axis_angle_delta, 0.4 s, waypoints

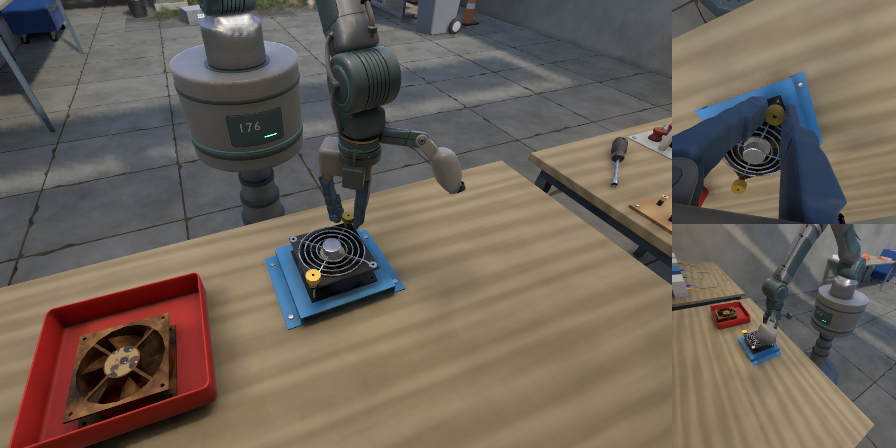R 613 72 80, -1 0 -100, 61 80 -1, 22. Camera 1027 -149 503, -67 30 -68, 40 92 1

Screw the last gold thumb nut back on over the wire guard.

position: 0.4 -0.9 0.1; rotation: -0.01 -0.01 -1.00 53.1; gripper: 0.0
